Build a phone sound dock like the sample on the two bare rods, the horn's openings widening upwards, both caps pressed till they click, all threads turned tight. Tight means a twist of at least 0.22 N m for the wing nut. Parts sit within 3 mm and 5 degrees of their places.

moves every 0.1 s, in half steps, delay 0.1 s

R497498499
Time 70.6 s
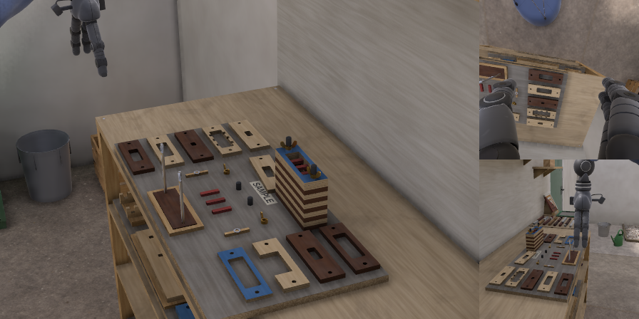C528 R400680737500600500455500589152t500408677i515590678m485590678e430565634

B503504498
B511513493
B521525486
B530534481
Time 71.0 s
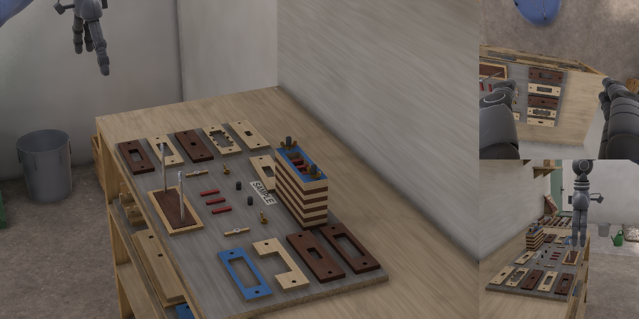C528 R404679740500600500457500590152t500408677i515590678m485590678e432565639

B535540478
B536542478
B533538479
B526530483
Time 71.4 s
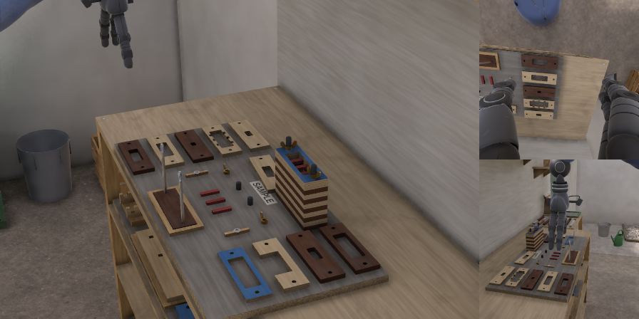C528 R419680756499600499463501593152t500408677i515590678m485590678e440565650

R494492491 B515518490
hold
hold
hold
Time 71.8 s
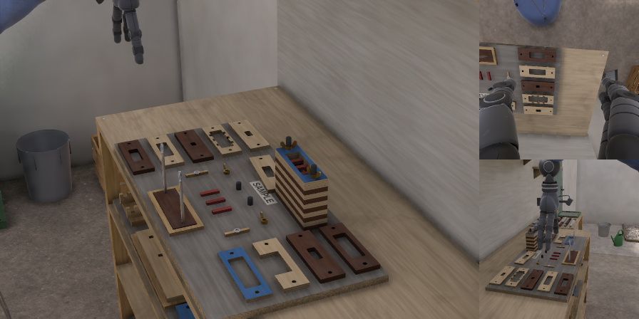C528 R422679758500600500464500593152t500408677i515590678m485590678e442565653

hold
hold
R511502485500498500500t500507500i500493500m500493500
R522502459500494500500t500512500i500488500m500488500
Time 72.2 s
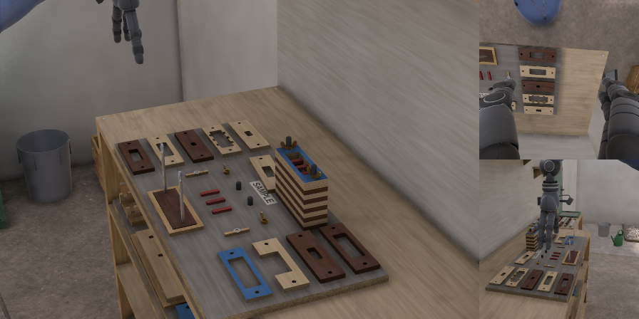C528 R423680758500600499464500593152t500410677i515589678m485589678e443565652

R539504432500490500500t500511500i500489500m500489500
R551508419500488500500t500509499i500490499m500490499e537498427
R557512412500488500500t500507499i500489499m500489499e538496418
R555512413500488500500t500506500i500489500m500489500
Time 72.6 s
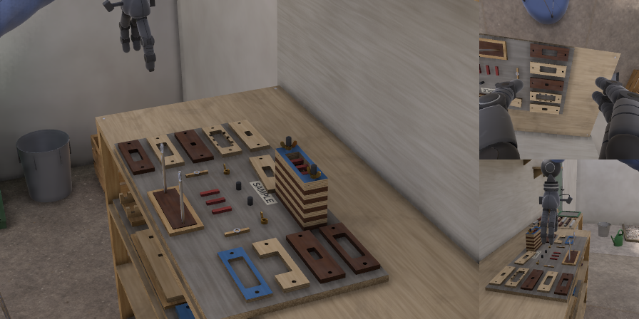C528 R433682742500600500456500590127t500423677i515573678m485573678e450564637

R554510415500488500500t500506500i500488500m500488500
R554510415499488498500t500507500i500487500m500487500
R554510415497488499500t500508500i500488500m500488500e524500421
R554510415498488501500t500508500i500488500m500488500e520498421
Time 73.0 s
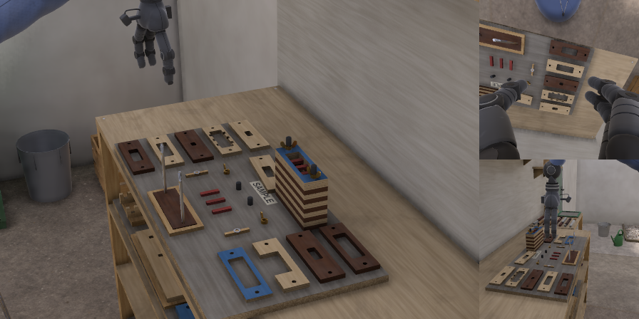C528 R445684723500600500449500586104t500432677i515558678m485558678e457564619

R556510415498488501500t500508500i500488500m500488500e519500419
R556510415499488498500t500509500i500488500m500488500e517504420
R556510415499488498500t500510500i500488500m500488500e514506419
R556510415499488498500t500510500i500488500m500488500e512506419
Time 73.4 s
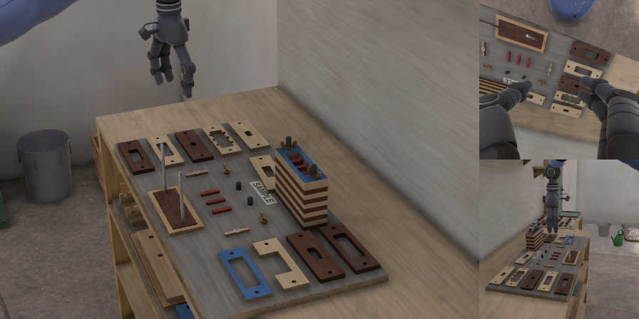C528 R458687705500600500441500581080t500442677i515545678m485545678e460564601

R554510415498488501500t500510500i500488500m500488500e511508420
R552510416498488501500t500511500i500490500m500490500e508508423
R552510421499490498500t500512500i500495500m500495500e505508427
R546508427499490498500t500512500i500497500m500497500e501506435
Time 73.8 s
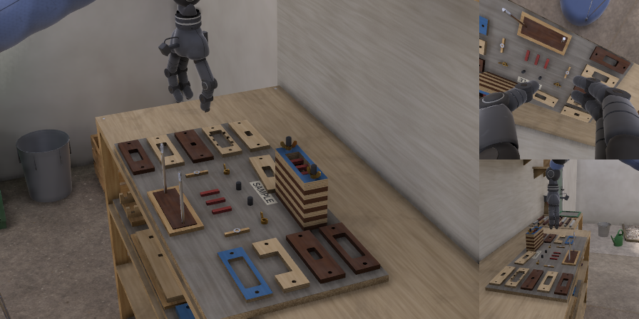C528 R470690687500600500434499575055t500455677i515533678m485533678e462565584

R534506445497492499500t500512500
R522502465497494499500t500502499i500496499m500496499
R510500483t500510497i500490498m500490498
Rt500503500i500498500m500498500
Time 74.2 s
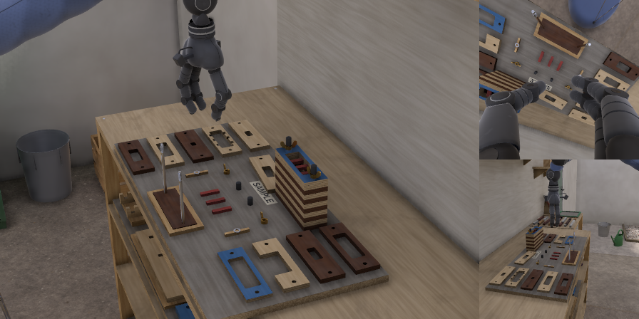C528 R476691678500600500431500572042t500464676i515529677m485529677e462566577

Rt500512498i500494499m500494499
Rt500499501i500505501m500505501
Rt500498501
hold
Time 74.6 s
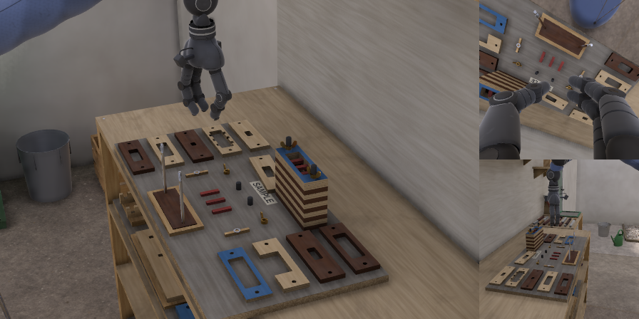C528 R476691678500600499431500572036t500469676i515528677m485529677e462566577

R496496502
R495494504
hold
hold
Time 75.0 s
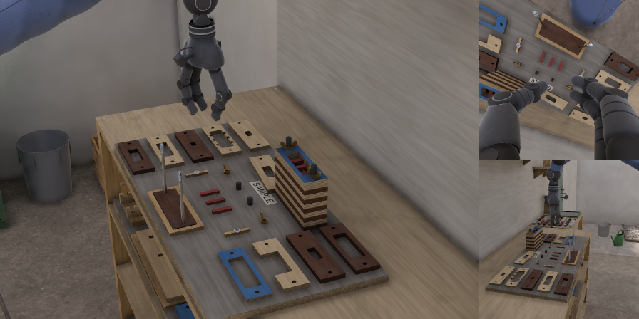C528 R476691679500600499431500572040t500467677i515531678m485531678e461565577

hold
R505508485500492500500
R514520466500482500500
R524532447500472500500
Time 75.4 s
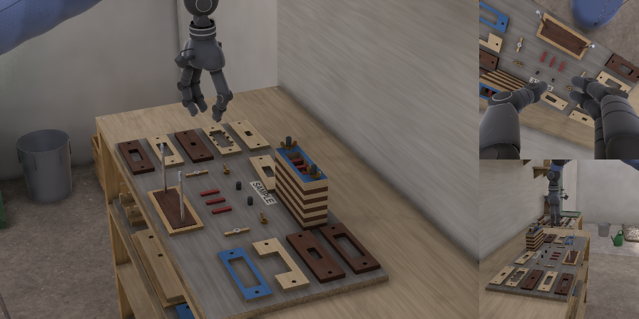C528 R477693675500600499427500568040t500467677i515531678m485531678e462567574

R531538438502466499500e503520449
R535542432502464499500e502520447
R534540430500464500500e502520447
R532542431499464498500e509542442
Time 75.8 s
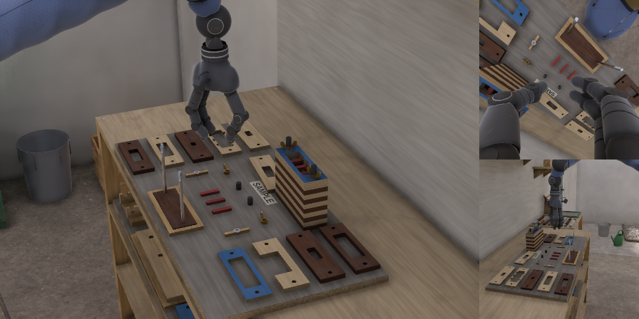C528 R485702661499600500412499547040t500467677i515531678m485531678e462570563

R533542433499462498500e512558435
R534544430499462498500e509558436
R536542429499464498500e508564434
R534544430499464498500e505558438
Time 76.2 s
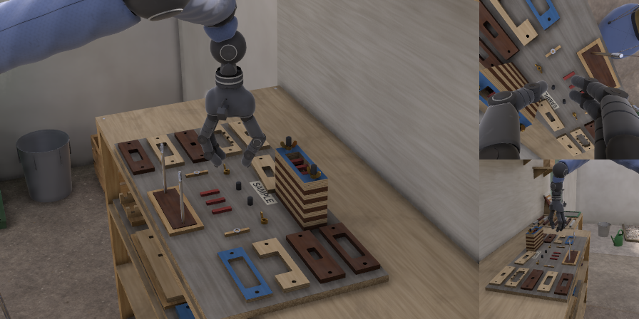C528 R492711647500600500402500522040t500467677i515531678m485531678e464582550

R532544431500462500500
R533542433499462498500e498546447
R535540432499464498500e496556443
R534544430499464498500
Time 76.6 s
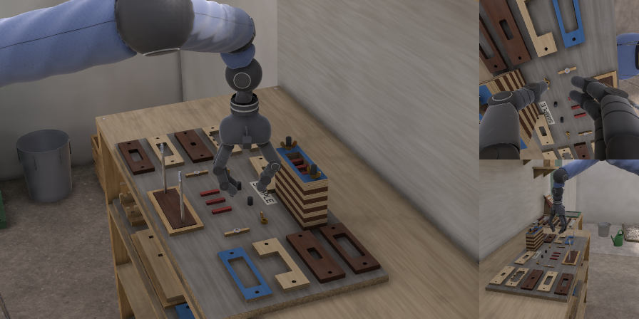C528 R500721632500600500400500495040t500467677i515531678m485531678e463591538

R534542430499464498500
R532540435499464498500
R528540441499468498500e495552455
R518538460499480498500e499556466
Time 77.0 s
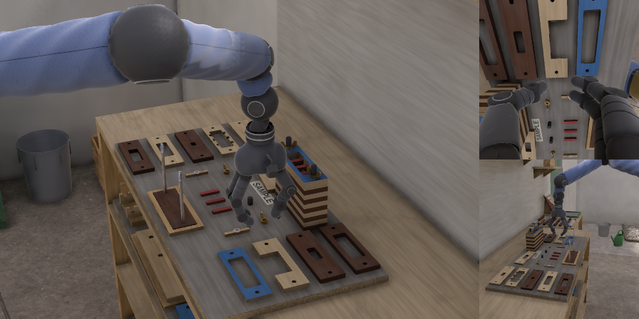C528 R507730618500600500405500469040t500467677i515531678m485531678e462599529

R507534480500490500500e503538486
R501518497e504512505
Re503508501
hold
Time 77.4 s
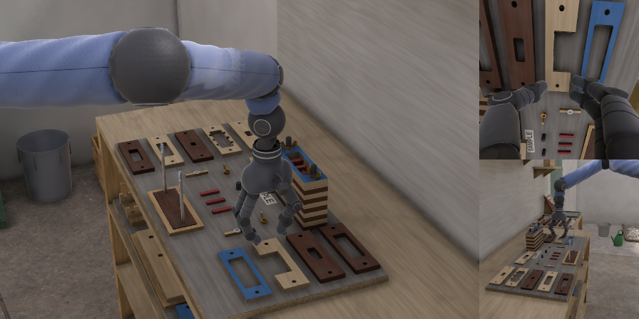C528 R509735615499600500406500465040t500467677i515531678m485531678e462603527

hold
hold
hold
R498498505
